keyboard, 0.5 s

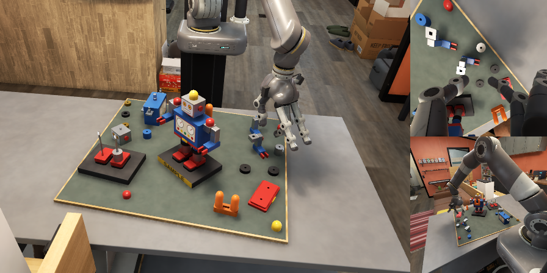R 235 602 862, -2 100 -2, 57 0 -82, 41, tips 0 -33 176, 30 122 159, 0 31 178, -30 125 157. Base. Camera 752, 3 60 80, 100 -5 0

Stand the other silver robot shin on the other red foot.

> d50 f61 w28 i1 e2 l1
